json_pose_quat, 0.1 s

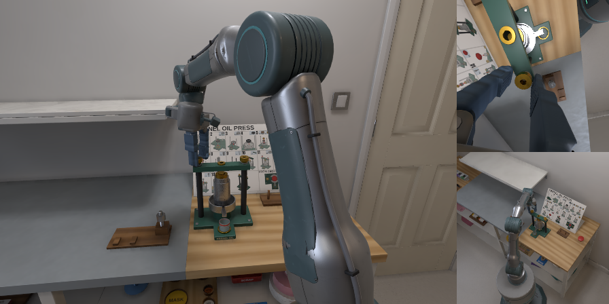R 518 214 230, 2 0 -100, -82 57 -1, 37. Base. Camera -180 167 515, 93 -8 -35, -9 -100 -1
{"arm": {"position": [0.518, 0.214, 0.230], "rotation": [0.009, -0.463, 0.886, -0.003], "gripper": 0.037}, "base": [0.000, 0.000, 0.000]}

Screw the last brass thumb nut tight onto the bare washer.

{"arm": {"position": [0.515, 0.205, 0.231], "rotation": [0.007, -0.673, 0.740, 0.000]}}
